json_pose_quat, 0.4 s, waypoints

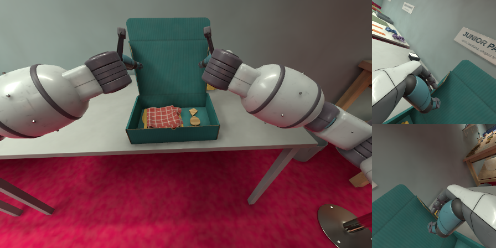R 854 -148 274, 83 38 -40, 43 -90 2, 27, tips 21 34 153, 29 81 155, 6 82 155. L 861 149 275, 80 -45 -40, -49 -87 -2, 28, tips 21 -34 153, 31 -82 154, 6 -82 154. Base. Head -5 42. Camera 247 -7 491, 74 -7 -67, -9 -100 0
{"right": {"position": [0.854, -0.148, 0.274], "rotation": [0.113, -0.815, -0.187, -0.536], "gripper": 0.027, "thumb": [0.021, 0.034, 0.153], "index": [0.029, 0.081, 0.155], "middle": [0.006, 0.082, 0.155]}, "left": {"position": [0.861, 0.149, 0.275], "rotation": [0.134, 0.807, -0.216, 0.533], "gripper": 0.028, "thumb": [0.021, -0.034, 0.153], "index": [0.031, -0.082, 0.154], "middle": [0.006, -0.082, 0.154]}, "base": [0.000, 0.000, 0.000], "head": [-0.089, 0.734]}

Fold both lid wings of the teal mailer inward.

{"right": {"position": [0.851, -0.189, 0.274], "rotation": [0.110, -0.817, -0.182, -0.537], "thumb": [0.021, 0.035, 0.154], "index": [0.030, 0.082, 0.155]}, "left": {"position": [0.861, 0.190, 0.274], "rotation": [0.130, 0.808, -0.211, 0.534], "index": [0.030, -0.083, 0.155], "middle": [0.006, -0.083, 0.154]}, "head": [-0.090, 0.732]}
